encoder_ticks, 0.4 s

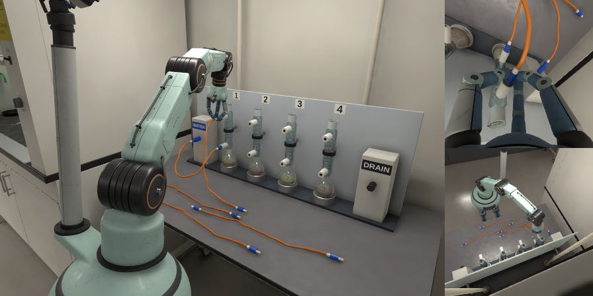R joints -22 41 45 7 78 -66, 596 285 301, 7 21 -97, 4 98 21, 7, tips 0 -25 145, 5 1 146, -4 1 146. Torso joints 264. Base. Camera -367 -545 629, 72 59 -35, 63 -78 -1
1794,2511,2559,2123,2939,1293,7,0,-25,145,5,1,146,-4,1,146,264,0,0,2048

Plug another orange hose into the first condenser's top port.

1798,2543,2500,2124,2959,1289,46,0,9,124,-36,-21,99,36,-21,99,264,0,0,2048
